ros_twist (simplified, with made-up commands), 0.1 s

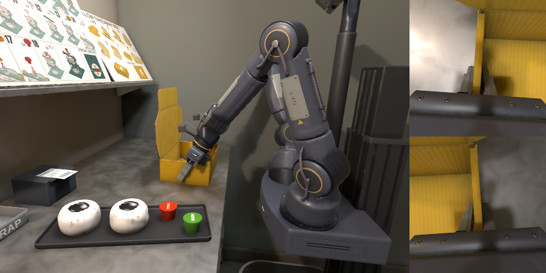R 450 -182 28, 48 -9 -87, -3 -100 9, 14. L 461 71 29, 50 5 -86, -4 -100 -9, 14. Base. Camera 290 839 365, 12 -96 -24, -99 -13 3

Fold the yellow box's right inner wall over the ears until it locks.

right_twist: {linear: {x: 0.011, y: 0.095, z: -0.002}, angular: {x: -0.02, y: 0.01, z: 0.10}}
right_gripper: {position: 0.029}
left_twist: {linear: {x: -0.005, y: 0.092, z: 0.000}, angular: {x: -0.02, y: 0.00, z: 0.09}}
left_gripper: {position: 0.028}
cmd_vel: {linear: {x: 0.000, y: 0.000}, angular: {z: 0.00}}
